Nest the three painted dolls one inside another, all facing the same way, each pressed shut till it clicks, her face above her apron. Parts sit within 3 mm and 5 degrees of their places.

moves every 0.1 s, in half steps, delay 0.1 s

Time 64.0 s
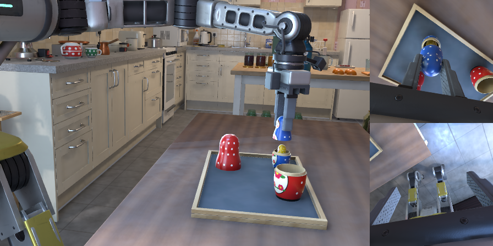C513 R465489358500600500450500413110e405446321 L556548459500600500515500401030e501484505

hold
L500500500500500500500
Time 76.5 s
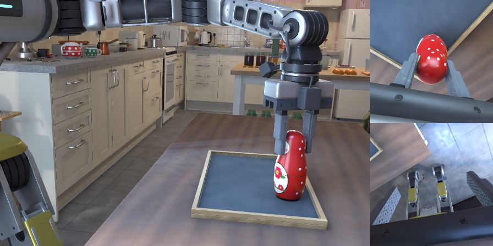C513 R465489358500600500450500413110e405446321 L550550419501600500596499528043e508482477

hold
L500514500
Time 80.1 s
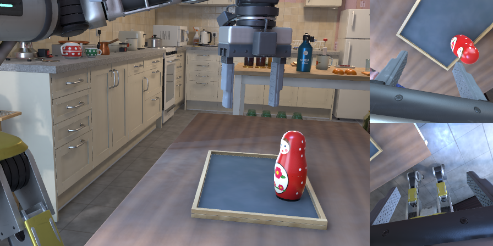C513 R465489358500600500450500413110e405445321 L528527413500600500596500528075e506469481

hold
hold
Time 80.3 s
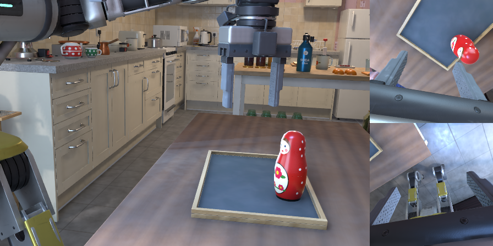C513 R465489358500600500450500413110e405445321 L528527413500600500596500528075e506469481

hold
hold
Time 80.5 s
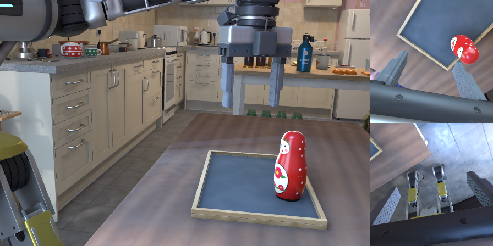C513 R465489358500600500450500413110e405445321 L528527413500600500596500528075e506469481

hold
hold
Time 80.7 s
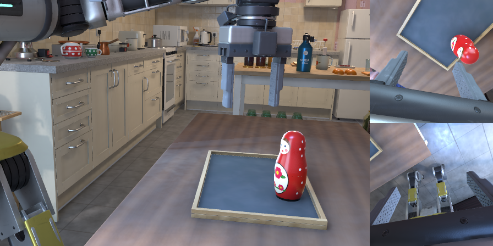C513 R465489358500600500450500413110e405445321 L528527413500600500596500528075e506469482

done
